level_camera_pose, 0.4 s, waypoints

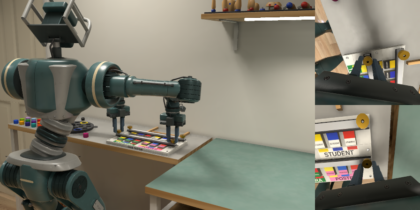R 73 459 1498, 1 100 0, 92 -1 -38, 26. L -196 460 1666, 0 100 0, 81 0 59, 28. Base. Camera 514, 0 19 98, 100 -1 0
R518615625501600500592499462026 L451615667500600500581500559028 B500500500

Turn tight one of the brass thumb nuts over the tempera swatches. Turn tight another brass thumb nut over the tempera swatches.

R518615625500600500554500416000 L451615666500600500600500502000
